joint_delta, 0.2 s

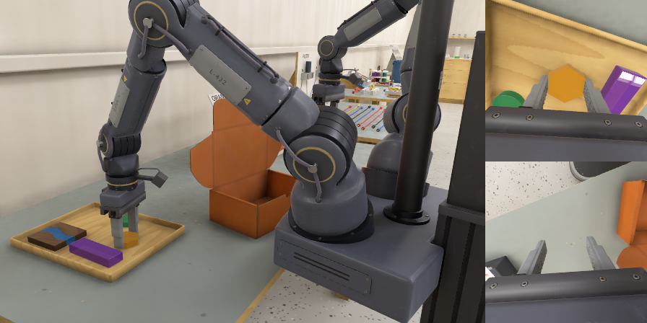R joints -34 4 -41 119 -21 57 4, 342 -289 211, 0 0 -100, 1 100 0, 60. L joints 20 42 0 99 -32 37 31, 458 344 22, 0 0 -100, -44 90 0, 51. Torso joints 513. Base. Camera -296 805 462, 64 -72 -29, -74 -67 2

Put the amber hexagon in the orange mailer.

L495472507503510526494490
